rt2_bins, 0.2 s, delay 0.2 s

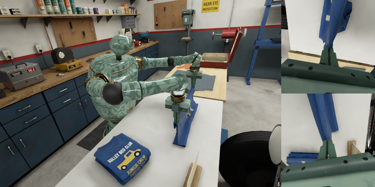R 580 -176 164, 0 0 -100, 100 0 0, 4. L 579 264 163, 0 -1 -100, -100 0 0, 4. Base. Camera 732 -768 631, -46 77 -45, 88 48 -8

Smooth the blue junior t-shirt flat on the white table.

0 134 128 133 128 128 128 249 134 128 133 128 128 128 251 128 128 128
